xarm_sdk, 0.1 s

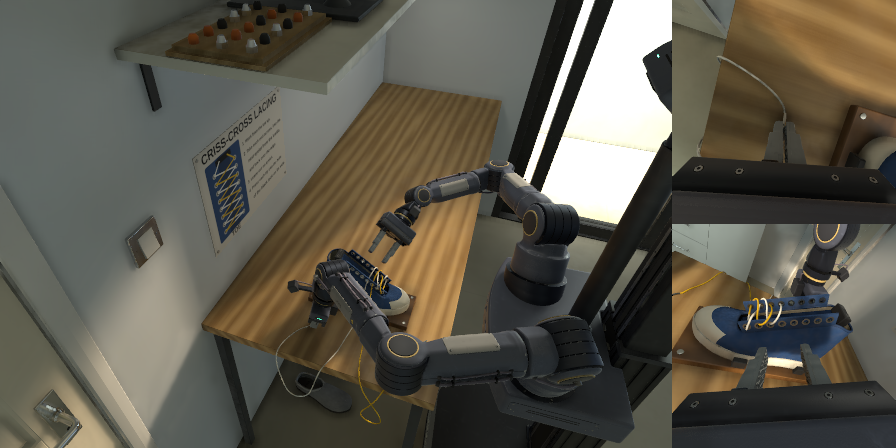R 501 -120 126, 35 84 -41, 83 -7 56, 42. L 631 102 30, 24 -1 -97, 12 -99 4, 2. Base. Camera 363 818 1047, 21 -73 -65, -96 -28 0
right.set_servo_cartesian([500.6, -120.1, 126.1, 126.5, -45.9, 129.6])
right.set_gripper_position(322)
left.set_servo_cartesian([631.0, 101.9, 30.4, 177.4, -13.7, 7.7])
left.set_gripper_position(18)
base.move(0.0, 0.0, 0.0)

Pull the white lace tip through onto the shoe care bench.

left.set_servo_cartesian([630.7, 102.1, 30.6, 177.4, -13.7, 7.7])
left.set_gripper_position(235)
